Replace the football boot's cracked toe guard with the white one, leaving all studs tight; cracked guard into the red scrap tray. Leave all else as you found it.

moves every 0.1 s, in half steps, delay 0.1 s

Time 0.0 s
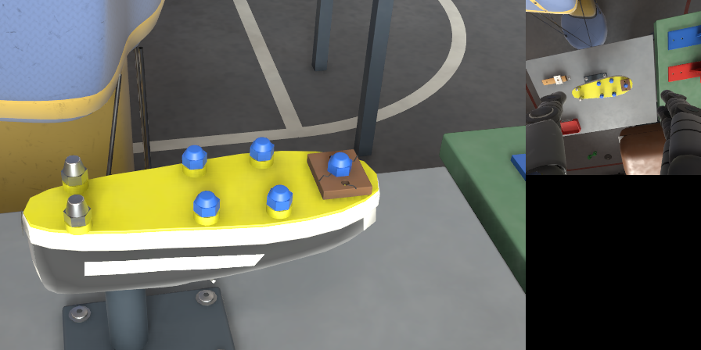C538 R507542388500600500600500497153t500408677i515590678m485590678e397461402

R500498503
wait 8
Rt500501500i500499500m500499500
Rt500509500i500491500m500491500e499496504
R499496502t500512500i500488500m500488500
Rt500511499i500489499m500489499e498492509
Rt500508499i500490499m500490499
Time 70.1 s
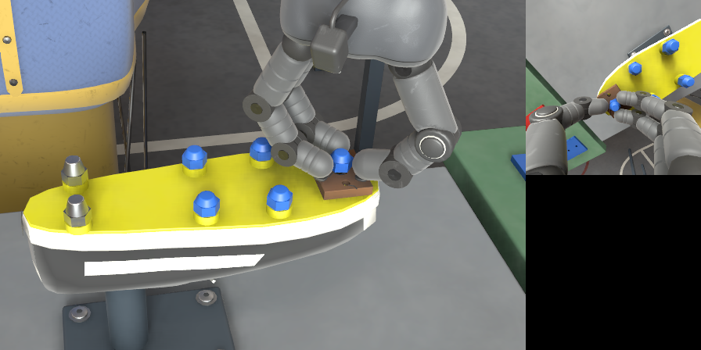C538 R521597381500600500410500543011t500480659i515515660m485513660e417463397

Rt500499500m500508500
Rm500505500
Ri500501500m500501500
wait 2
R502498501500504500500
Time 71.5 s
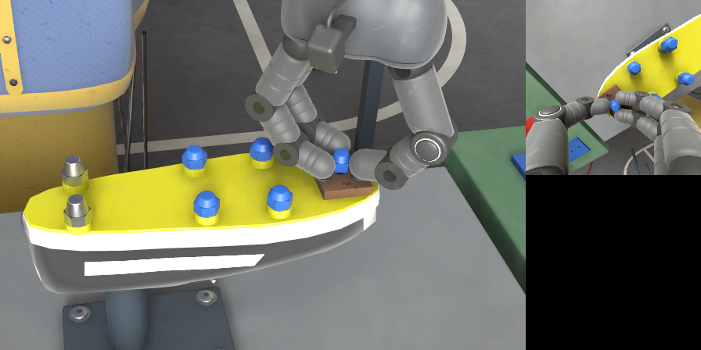C538 R521597381500600500411500546007t500483659i515511661m485512661e417464396

R502498501500498500500t500502499i500499499m500499499
R502498501500496500500t500504498i500498498m500499497
R502498501500496500500t500506498i500496498m500497497
R502498501498496499500
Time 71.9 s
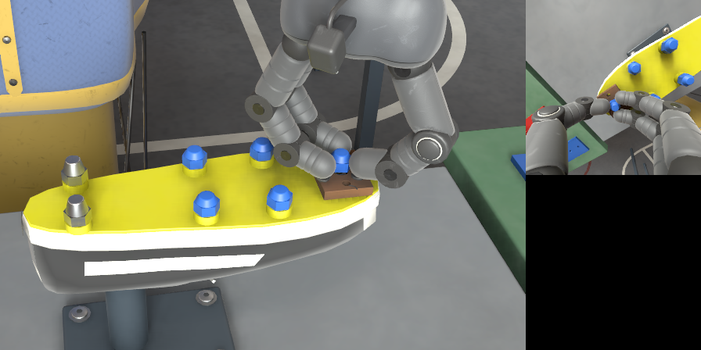C538 R521597381500600501411500545005t500484658i515511660m485511660e417464396

Rt500501499i500499499m500500499
R499496502499498502500t500496500i500505500m500505500
Rt500493501i500509500m500509500
Rt500493501i500509500m500509500
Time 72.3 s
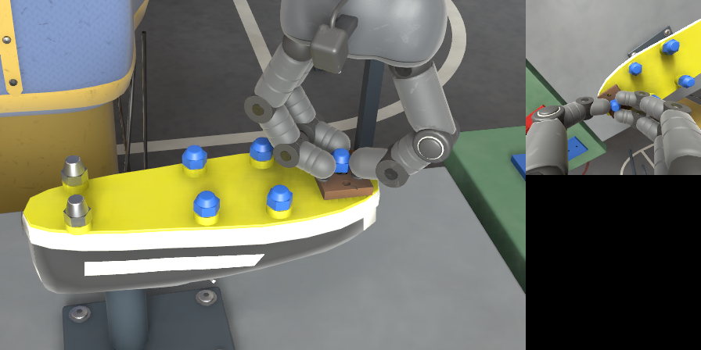C538 R521597381500600500410500543011t500482658i515515660m485515660e417463397

Rt500496500
Rt500499500i500502500
hold
R500498503
hold
Rm500499500
hold
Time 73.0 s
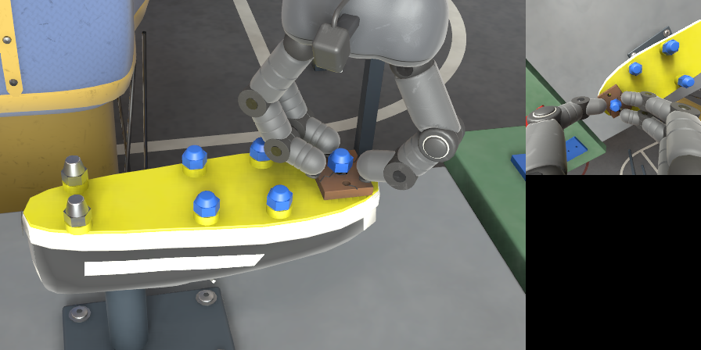C538 R521597381500600500410500543020t500478658i515521660m485521660e417463397

R499498502500504500500
R499498502500506500500t500504500i500496500m500496500
R500498503500506500500t500505500m500495500
Ri500495500m500495500
Rt500503500i500495500m500495500
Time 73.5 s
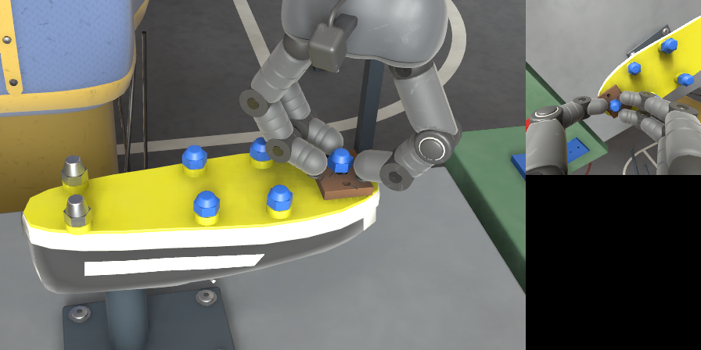C538 R521597381500600500411500546013t500482658i515518660m485517660e417463397

Rt500503500i500495500m500495500
Rt500503500i500495500m500495500
Rt500504500i500499500m500495500
Rt500499500i500501500m500495500
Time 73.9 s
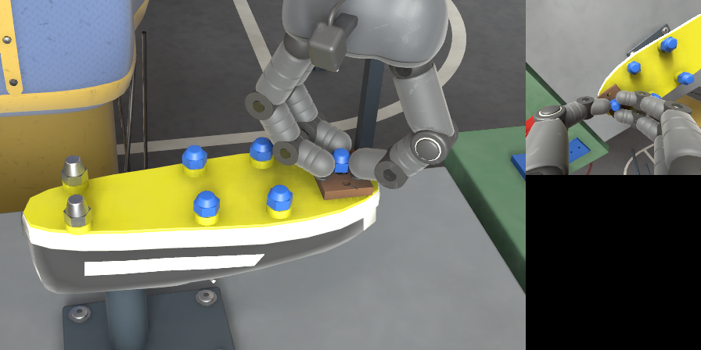C538 R521597381500600500411500546005t500485659i515513660m485512660e417463397

R499500502500498500500t500500499i500499499m500499499
R499500502500496500500t500502498i500497499m500499498
R499498502500496500500t500504498i500496499m500499498
R500498503500496500500t500502499i500498499
Rt500501500i500500499m500499500
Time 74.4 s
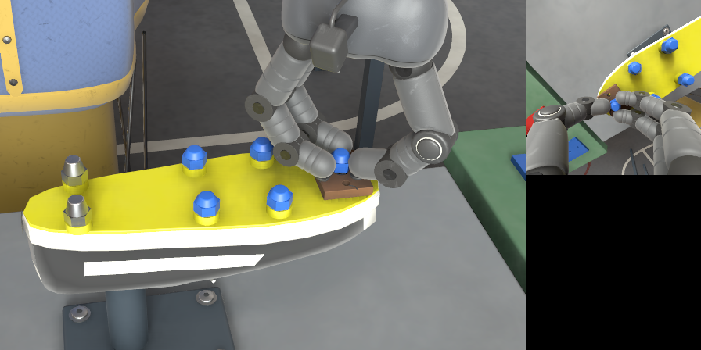C538 R521597381500600500410500544004t500485658i515512660m485511660e417463397

R499498502t500498500i500502500m500501500
Rt500497500i500503500m500502500
Rt500496500i500504500m500504500
Rt500495500i500505500m500505500
Rt500496500i500505500m500510500
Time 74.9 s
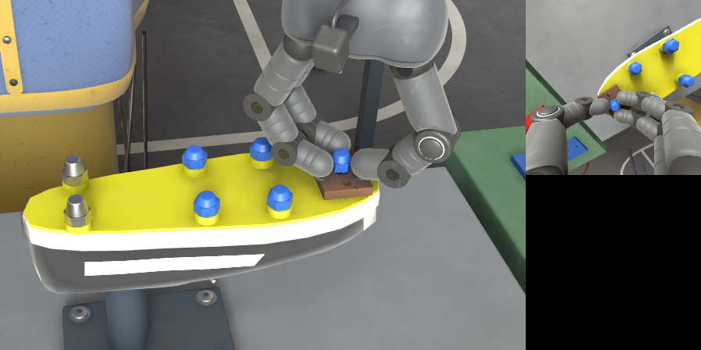C538 R521597381500600500410500543009t500482658i515515660m485513660e417463397

Rm500507500
Rm500504500
Ri500501500
hold
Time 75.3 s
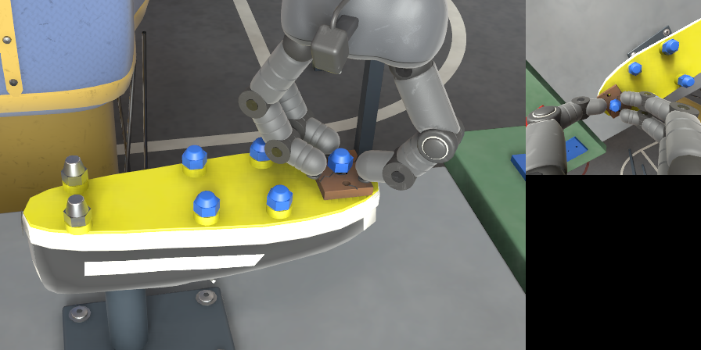C538 R521597381500600500410500543020t500478658i515520660m485521660e417463397

hold
R500498503500502500500
R500498503500504500500t500504500i500496500m500496500
Rt500505500m500495500
R499498502498502499500t500505500i500495500m500495500
Rt500503500i500495500m500495500
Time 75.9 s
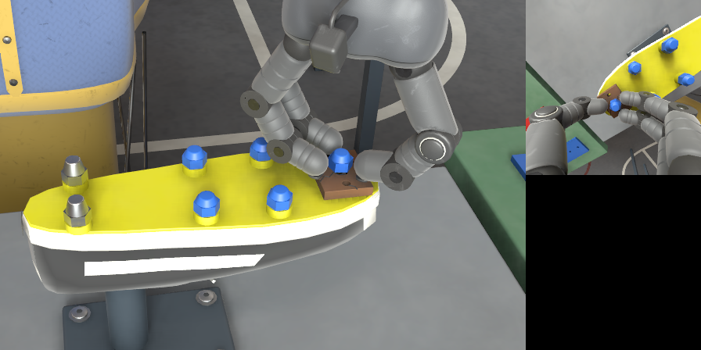C538 R521597381500600500411500545014t500481658i515517660m485518660e417464397

Rt500503500i500495500m500495500
Rt500503500i500495500m500495500
Rt500498500i500495500m500495500
Ri500501500m500495500
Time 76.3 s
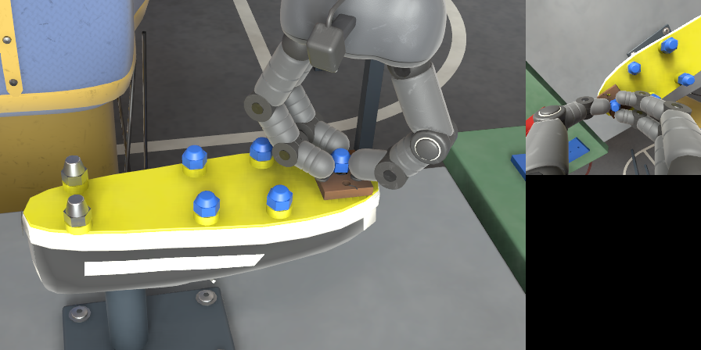C538 R521597381500600500411500545005t500484659i515512660m485512660e417463397

R500498503500498500500t500500499i500499500m500498500
Rt500503499i500498499m500499499
R502498501500496500500t500505498i500496498m500498497
Ri500497499m500498498
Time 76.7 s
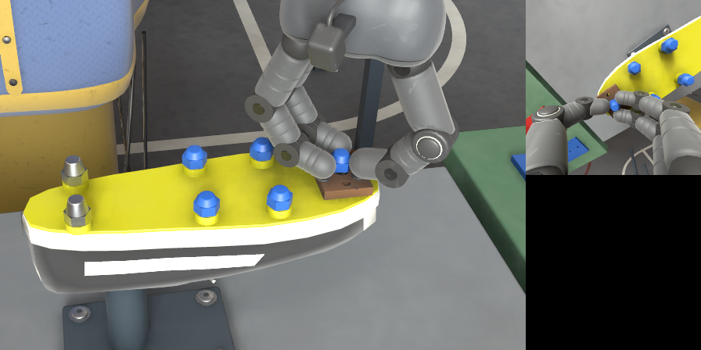C538 R521597381500600500410500544005t500484658i515511660m485511660e417463397

R500498503500498500500t500501499i500500499m500501499
Rt500496500i500505500m500506500
Rt500494501i500509500m500509500
Rt500494501i500509500m500509500
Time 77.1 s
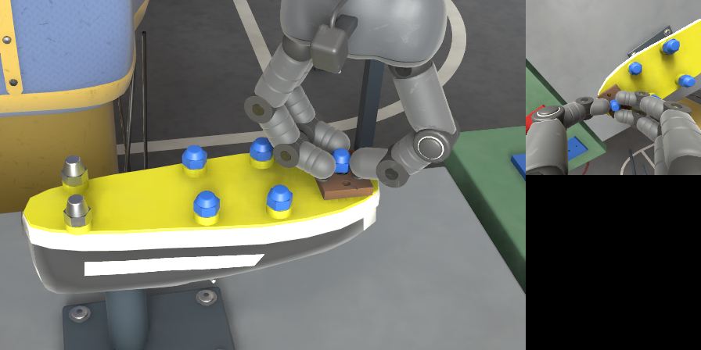C538 R521597381500600500410500543012t500481658i515515660m485516660e417463397

R499498502m500505500
Ri500502500
hold
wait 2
R500496500500504500500
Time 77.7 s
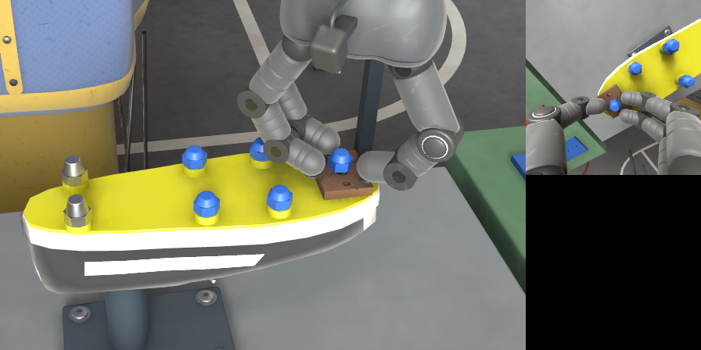C538 R521597381500600500410500543021t500478659i515521660m485521660e417463397

R500496500500506500500t500505500i500496500m500496500
Rt500506500i500495500m500495500
R500498503500502500500t500506500i500495500
Rt500504500i500495500m500495500
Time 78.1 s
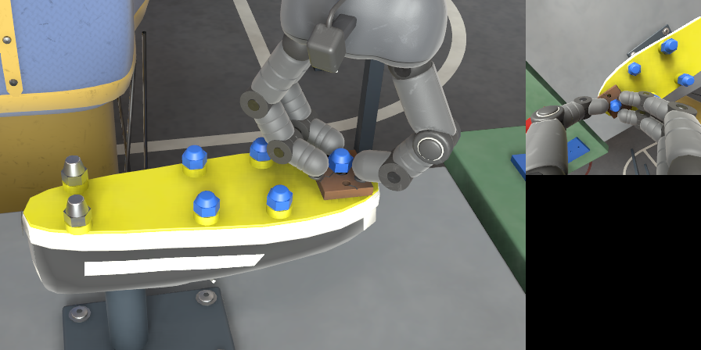C538 R521597380500600500411500546011t500483659i515516660m485516660e417464396

Rt500503500i500495500m500495500
R499498502t500503500i500495500m500495500
Rt500498500i500495500m500495500
Ri500501500m500495500
R499498502500498500500m500494499
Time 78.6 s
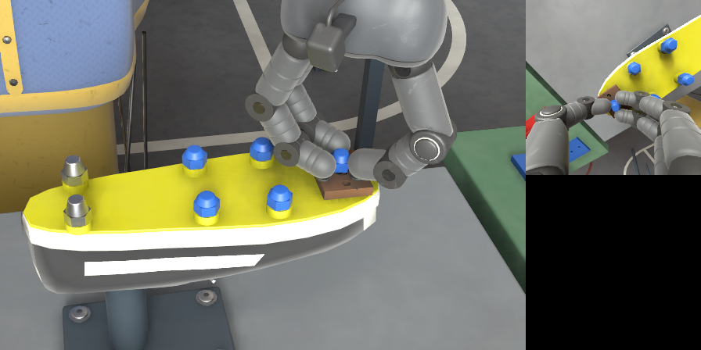C538 R521597380500600500411500546005t500484659i515511660m485512661e416464396

R502498501500496500500t500503499i500499499m500499499
R502500501500496500500t500505498i500496499m500498498
R502500501500496500500i500495498
Rt500501498i500499499m500500498
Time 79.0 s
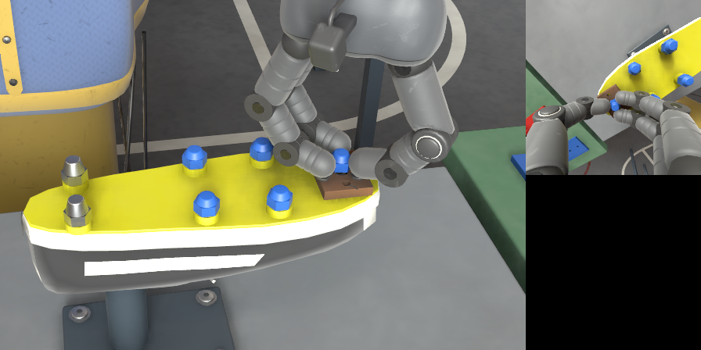C538 R521597381500600500410500544005t500485659i515511660m485512661e417463396

R499498502t500496499i500506500m500505499
Rt500493500i500509500m500508500
Ri500509501m500508501
Rm500506501
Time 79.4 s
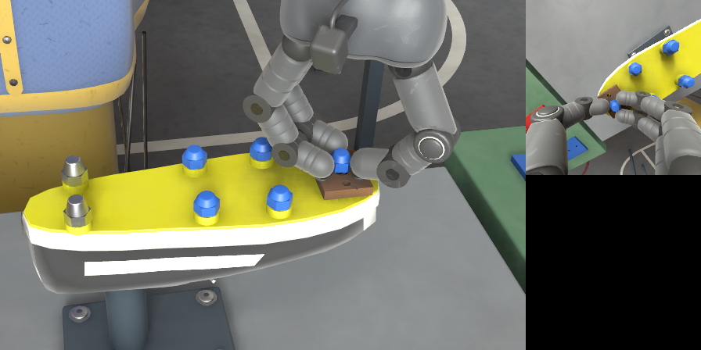C538 R521597380500600500410500543014t500480658i515517660m485517660e416463396

Rm500502500
Ri500501500
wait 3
R500498503500504500500
R500498503500506500500t500504500i500496500m500496500
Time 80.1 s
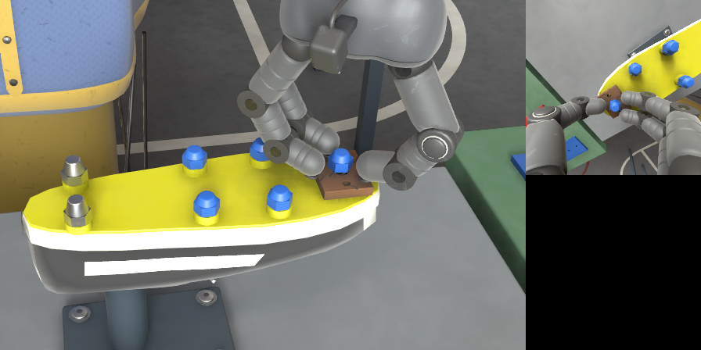C538 R521597380500600500410500543020t500478658i515521660m485521660e416464396

Rt500505500i500495500m500495500
R500498503500502500500t500505500i500495500m500495500
Rt500503500i500495500m500495500
Rt500503500i500495500m500495500
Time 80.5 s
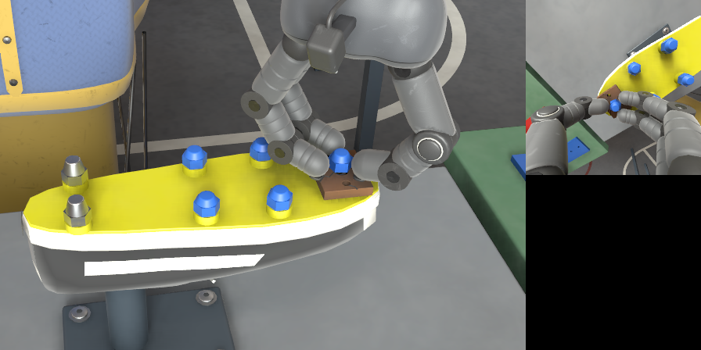C538 R521597381500600500411500546012t500482658i515516660m485516660e416464396

Rt500503500i500495500m500495500
Rt500504500i500495500m500495500
Rt500498500i500500499m500494500
Rt500500499i500499499m500499499
R500498503500496500500t500502498i500498498m500498498
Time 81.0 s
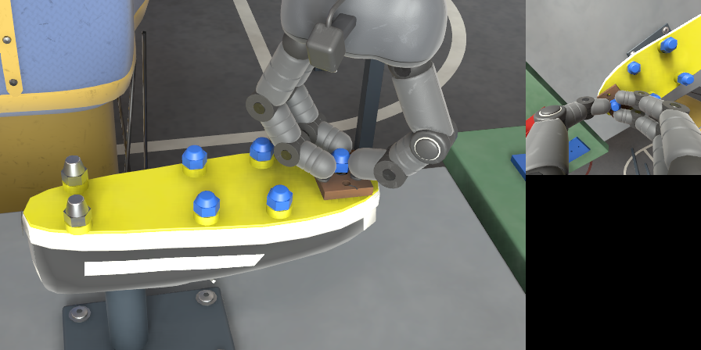C538 R521597381500600500411500546005t500484659i515512660m485511661e416464396

Rt500505497i500496498m500498497
R500498503500496500500t500503499i500498499m500498499
Rt500500501i500499500m500499500
Rt500498501i500501501m500501501
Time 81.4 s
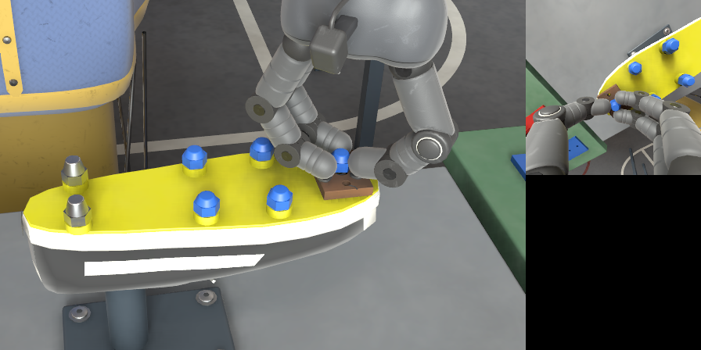C538 R521597381500600501410500544004t500485658i515512660m485511660e416464396

Rt500497500i500503500m500502500
Rt500496500i500504500m500504500
Rt500495500i500505500m500505500
R500498500t500496500i500508500m500509500
Ri500506500m500506500
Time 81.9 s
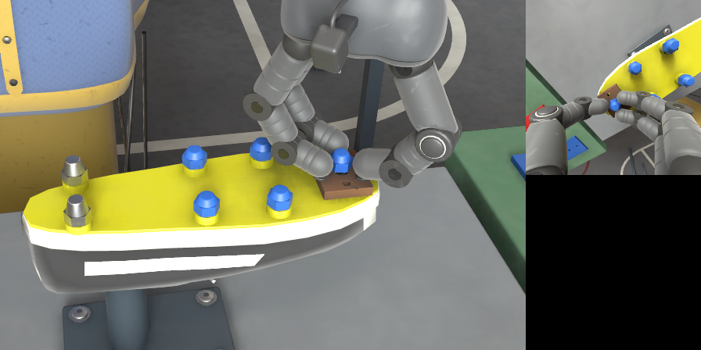C538 R521597381500600501410500543012t500480659i515515660m485515661e416464396

R499498502i500503500
hold
Rm500500499
hold
R499498502497502500500
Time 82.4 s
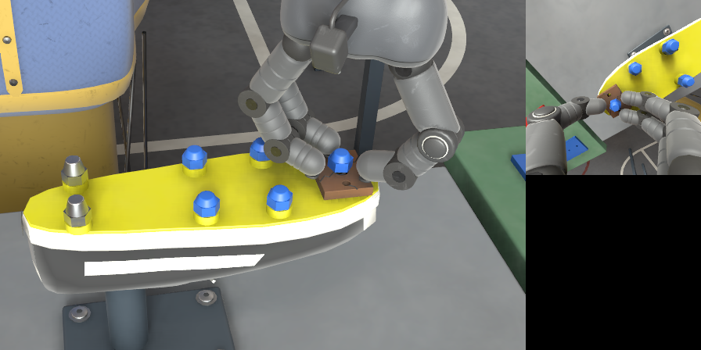C538 R521597381500600500410500543020t500478658i515521660m485520660e416464396

R499498502499504502500t500505500i500495500m500496500
R500498503500504500500m500495500
Rt500505500i500494499
Rt500503500i500494499m500495500
